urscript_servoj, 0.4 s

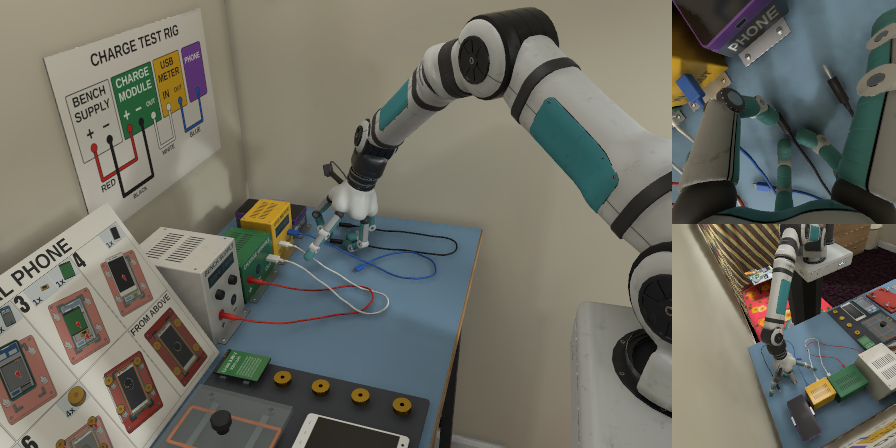R joints 45 56 72 25 40 114, 632 -463 9, 34 2 -94, -94 -5 -34, 30, tips 0 -23 133, 112 -36 129, 14 18 133, -13 19 133, -112 -37 129. Torso joints 647. Base. Camera 272 520 647, 30 -81 -50, -94 -33 -4
servoj([0.7906, 0.9833, 1.2582, 0.4322, 0.6930, 1.9916])
rq_move(206)
set_thumb([0.000, -0.023, 0.133])
set_index([0.112, -0.036, 0.129])
set_middle([0.014, 0.018, 0.133])
set_ring([-0.013, 0.019, 0.133])
set_little([-0.112, -0.037, 0.129])
set_torso([0.647])
set_base([0.000, 0.000, 0.0000])

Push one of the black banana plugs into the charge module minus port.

servoj([0.7903, 0.9943, 1.2506, 0.4341, 0.6895, 1.9895])
set_middle([0.013, 0.019, 0.132])
set_base([0.000, 0.000, 0.0002])
